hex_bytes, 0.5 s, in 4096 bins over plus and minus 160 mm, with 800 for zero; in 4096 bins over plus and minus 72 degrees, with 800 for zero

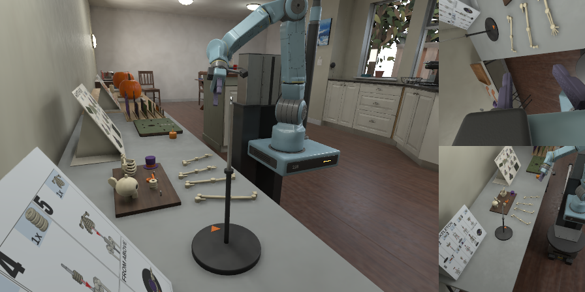R 0 90 887, 0 71 -70, -18 69 70, 60. Camera 363, 1 31 95, 100 -2 0

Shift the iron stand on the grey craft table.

8B1538D3B9397F3ABAB29
